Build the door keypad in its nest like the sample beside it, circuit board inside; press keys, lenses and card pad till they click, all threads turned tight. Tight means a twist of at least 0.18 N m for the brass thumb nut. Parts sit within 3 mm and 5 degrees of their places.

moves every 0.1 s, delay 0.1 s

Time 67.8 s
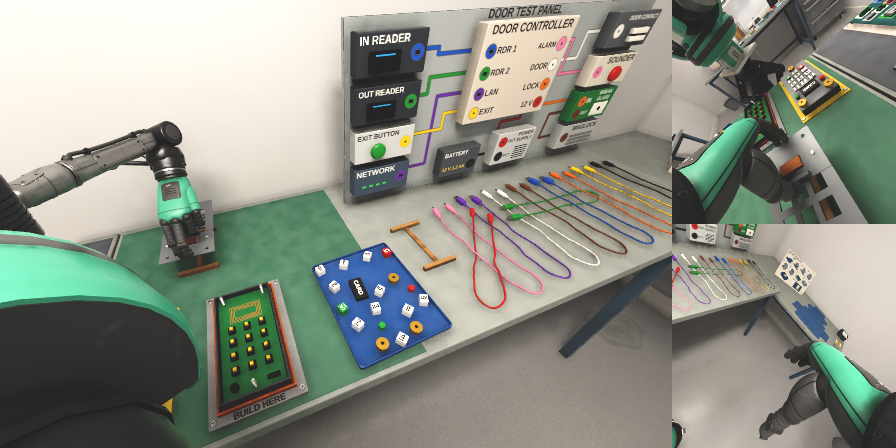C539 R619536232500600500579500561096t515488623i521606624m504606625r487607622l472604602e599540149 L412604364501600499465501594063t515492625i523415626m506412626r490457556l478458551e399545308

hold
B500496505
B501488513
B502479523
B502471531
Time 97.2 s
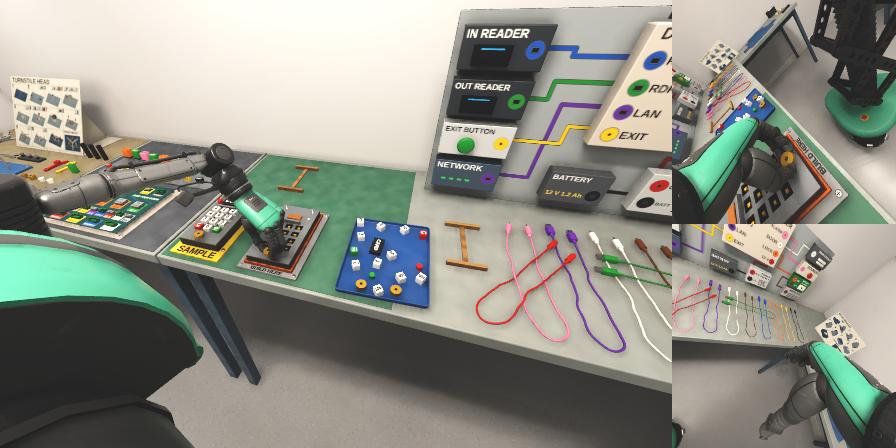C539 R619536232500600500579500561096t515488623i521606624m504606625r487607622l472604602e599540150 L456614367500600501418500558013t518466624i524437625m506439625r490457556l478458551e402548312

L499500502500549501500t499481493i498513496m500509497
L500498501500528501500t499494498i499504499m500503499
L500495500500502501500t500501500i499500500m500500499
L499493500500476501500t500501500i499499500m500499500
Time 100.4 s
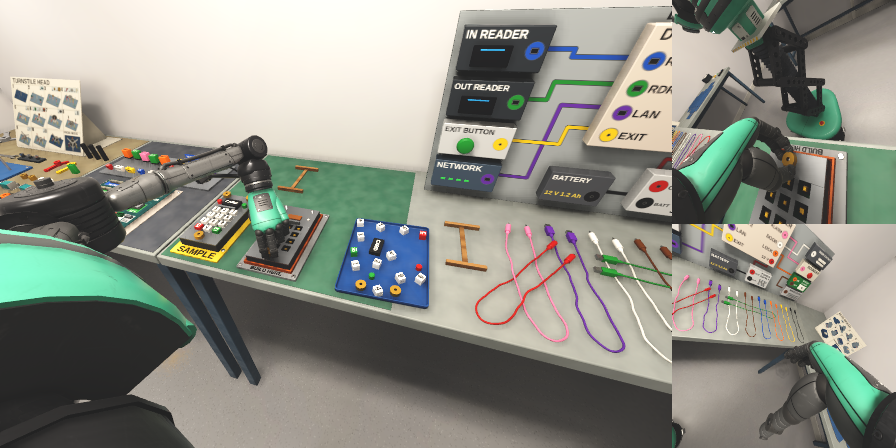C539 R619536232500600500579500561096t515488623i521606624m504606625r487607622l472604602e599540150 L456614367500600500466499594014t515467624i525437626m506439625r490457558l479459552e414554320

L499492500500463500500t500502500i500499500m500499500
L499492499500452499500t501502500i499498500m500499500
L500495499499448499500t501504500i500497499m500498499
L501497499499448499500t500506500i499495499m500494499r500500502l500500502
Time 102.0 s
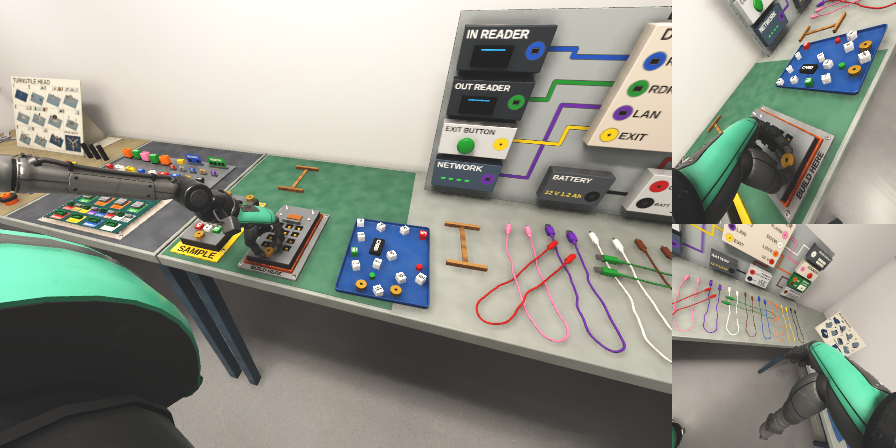C539 R619536232500600500579500561096t515488623i521606624m504606625r487607622l472604602e599540150 L456614367499600499424499435015t515468624i524438625m506438624r490459564l479461558e391522297

L500500501500525499500i497513495r500500497l501500498
L500500501500534500500l500500498
L501500501500546500500r500500497l500500498
L501500501500554499500
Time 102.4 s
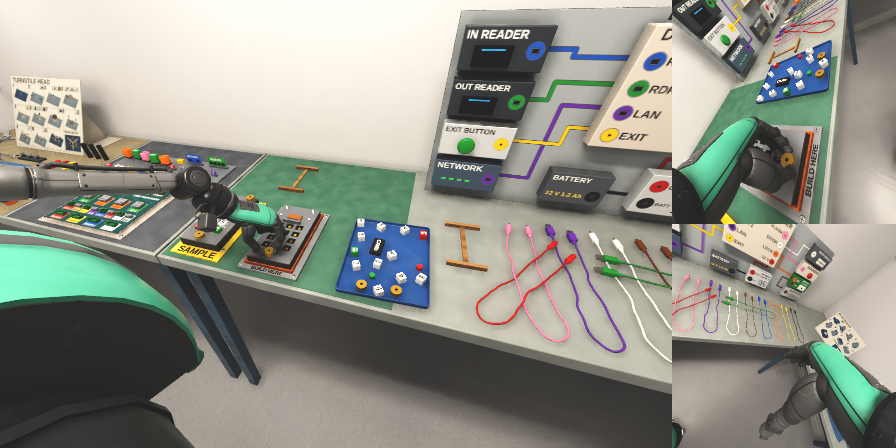C539 R619536232500600500579500561096t515488623i521606624m504606625r487607622l472604602e599540150 L456614367499600500405499470014t515467624i523438625m505438625r490460561l479460556e391530299

L501500501500557499500t502474489r500500497l500499498
L501500501500558500500
L500500501501558500500e536531532
L500500501500558500500t501475490r499499498l500499498
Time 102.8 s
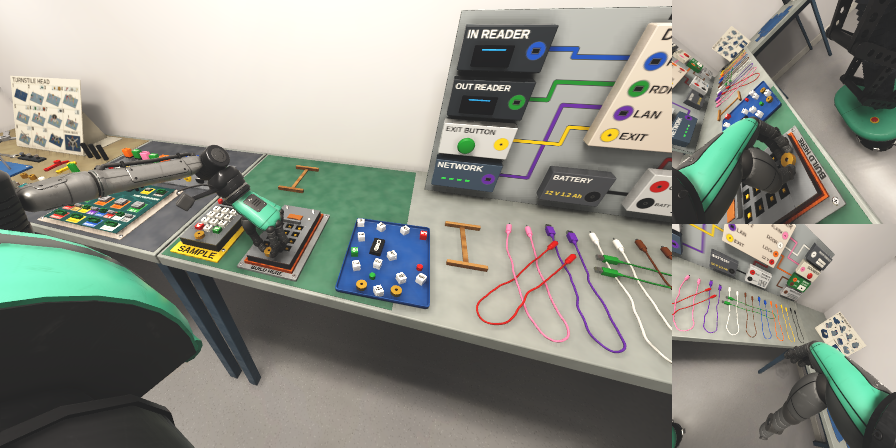C539 R619536232500600500579500561096t515488623i521606624m504606625r487607622l472604602e599540150 L456614367500600500412500548014t516467624i523438625m505438625r491460558l479460553e400545310

L500499501500557501500t501477491i498513496m500510495
L500499501500538501500t500490497i499506498m500505498r500499500l500500499
L500498501500511501500t501500500i500499500m500500499r501501501l500501501
L500495500500483501500t500501500m500499500
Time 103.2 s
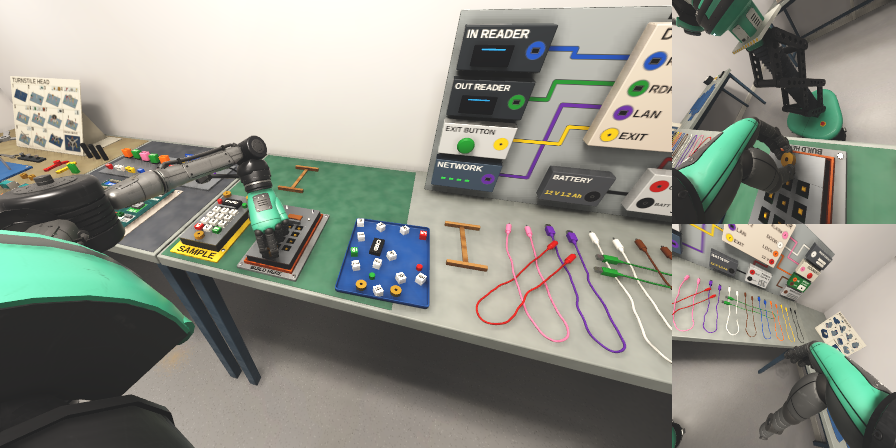C539 R619536232500600500579500561096t515488623i521606624m504606625r487607622l472604602e599540149 L456614367501600500467500594014t515467624i523437625m505438625r490459557l478459551e414553320

L499492499500462501500t500502500i500499500m500498500
L499492499500452501500t500502500i500499500m500498500
L499496500500449500500t500504500i500497500m500496500
L500499499499448500500t500505500m501497500r500501502l501501503
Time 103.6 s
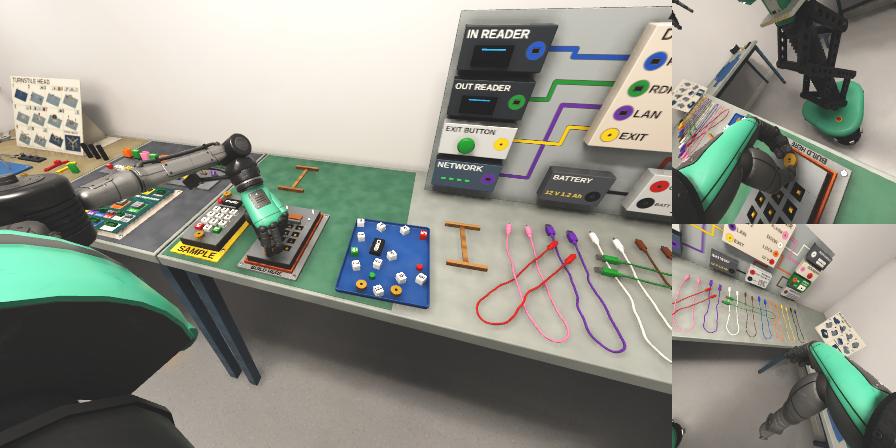C539 R619536232500600500579500561096t515488623i521606624m504606625r487607622l472604602e599540150 L456612367499600500430499572019t515469624i524435625m505436625r491460558l478460552e406549315

L500500499499447500500m501497500r499499505
L500500499500447500500r499499505
L499500499500448500500t500500501i500502500m501500501r499499506l500500505e480465471
L499501499500453500500t500496501i500506500m501504501
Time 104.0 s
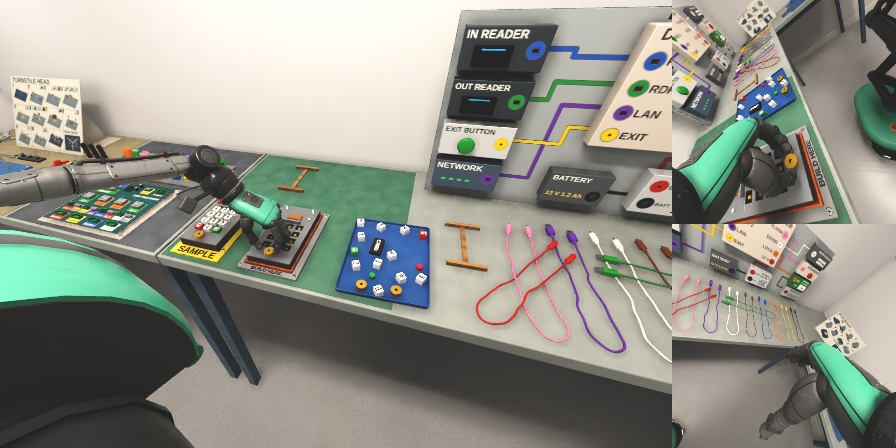C539 R619536232500600500579500561096t515488623i521606624m504606625r487607622l472604602e599540150 L456611367499600500400499504026t515474624i524432626m506432625r490460562l479461555e394536303

L500504499500459500500
L499506499500464500500t500495500i500506500m500506500e500474493
L500505500501470500500i500501500e505475500
L500504500500477500500t500492497i499505498m500504498r500500499l500500499e507479503
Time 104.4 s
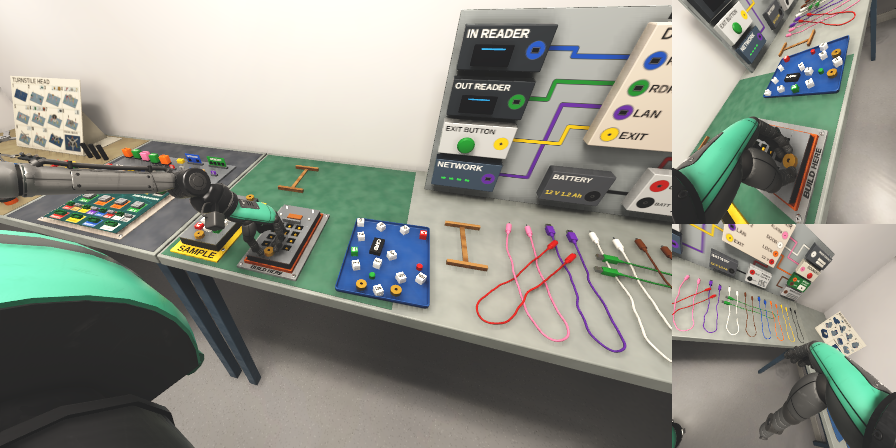C539 R619536232500600500579500561096t515488623i521606624m504606625r487607622l472604602e599540150 L456612367499600499416499445018t515470625i524437626m506436626r490459566l479461559e391525296

L501503499500486499500t501491497i499506498r500500498l500500498
Lt502488497i499508498m500505498r500500497l501500497
Lt504487497r500500497
Lt504486497i499508498m499506498r500500497l501499498
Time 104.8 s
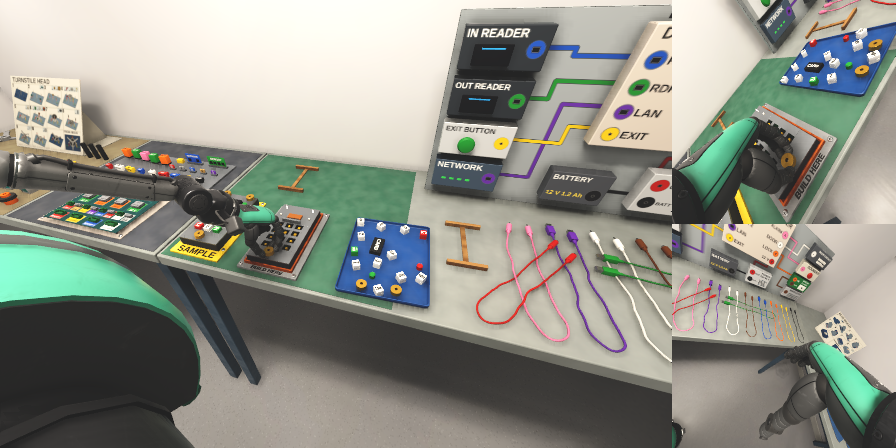C539 R619536232500600500579500561096t515488623i521606624m504606625r487607622l472604602e599540150 L456613367500600500430500428016t513469624i524438625m507438625r490459564l478461558e392518297

L500501500t504485496l500499498
L499501500499506500500t504484495i498509497m499507497r500499498
L499501500500515500500t505483495r500499498l500500498e495517499
L500501500500522500500t505482494i498511496m500507497
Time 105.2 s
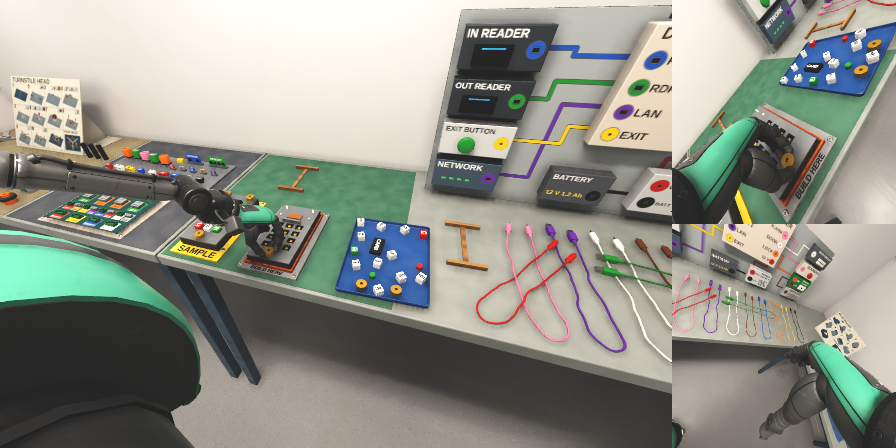C539 R619536232500600500579500561096t515488623i521606624m504606625r487607622l472604602e599540150 L456613367500600500428500430015t514468624i524438626m506438625r490459561l479460555e392519297

L500501500500524500500e495524500
L501501500500526500500t502480493i498513496m500507497r500499498l500499499
L501501500500536500500t502480493i497514496l500499498
L501500500499547500500t501478492i497514495m500508497r500499498
